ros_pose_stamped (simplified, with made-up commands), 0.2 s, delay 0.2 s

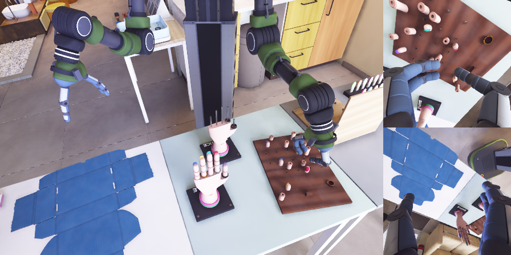R 565 -269 353, 0 0 -100, -94 35 0, 126, tips 0 -75 146, 12 74 147, -12 74 147. L 466 439 109, -10 -10 -99, 71 69 -14, 24, tips 0 21 130, 12 -20 130, -12 -20 131. Base. Camera 1031 237 792, -67 -24 -71, -24 97 -10
right_pose: {position: {x: 0.5646, y: -0.2689, z: 0.3528}, orientation: {x: 0.571, y: -0.821, z: 0.000, w: 0.003}}
right_gripper: {position: 0.1261}
right_thumb: {thumb_x: 0.0000, thumb_y: -0.0749, thumb_z: 0.1456}
right_index: {index_x: 0.0115, index_y: 0.0736, index_z: 0.1467}
right_middle: {middle_x: -0.0115, middle_y: 0.0736, middle_z: 0.1467}
left_pose: {position: {x: 0.4665, y: 0.4387, z: 0.1091}, orientation: {x: -0.390, y: -0.918, z: 0.064, w: 0.027}}
left_gripper: {position: 0.0239}
left_thumb: {thumb_x: 0.0000, thumb_y: 0.0210, thumb_z: 0.1296}
left_index: {index_x: 0.0115, index_y: -0.0198, index_z: 0.1303}
left_middle: {middle_x: -0.0115, middle_y: -0.0202, middle_z: 0.1311}
base: {forward: 0.0000, left: 0.0000, turn_left: 0.000}

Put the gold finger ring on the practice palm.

right_pose: {position: {x: 0.5647, y: -0.2685, z: 0.3528}, orientation: {x: 0.571, y: -0.821, z: 0.000, w: 0.003}}
left_pose: {position: {x: 0.4964, y: 0.5300, z: 0.0619}, orientation: {x: -0.340, y: -0.938, z: 0.062, w: 0.023}}
left_gripper: {position: 0.0236}
left_thumb: {thumb_x: 0.0000, thumb_y: 0.0202, thumb_z: 0.1295}
left_index: {index_x: 0.0115, index_y: -0.0199, index_z: 0.1302}
left_middle: {middle_x: -0.0115, middle_y: -0.0203, middle_z: 0.1311}
base: {forward: 0.0000, left: -0.0001, turn_left: 0.000}
